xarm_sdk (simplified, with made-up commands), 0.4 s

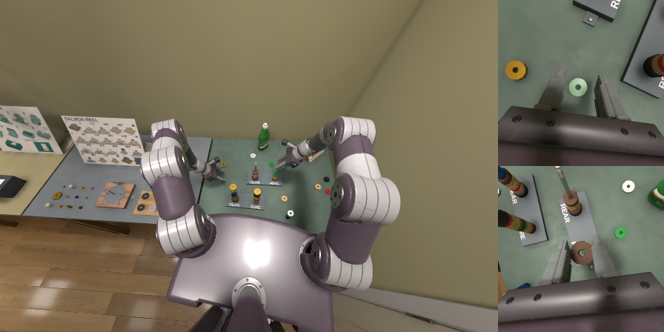R 484 -58 186, 0 53 -85, 100 0 0, 33. L 421 246 59, 21 -54 -82, -94 -35 -1, 44. Base. Camera 11 14 915, 51 9 -86, 18 -98 0
right.set_servo_cartesian([484.5, -58.4, 186.0, 179.9, -32.0, 90.3])
right.set_gripper_position(295)
left.set_servo_cartesian([420.7, 246.3, 58.7, -179.2, -35.1, -70.2])
left.set_gripper_position(397)
base.move(0.0, 0.0, 0.0)

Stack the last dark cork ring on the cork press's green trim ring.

right.set_servo_cartesian([484.6, -50.3, 179.4, 179.8, -32.1, 90.3])
right.set_gripper_position(251)
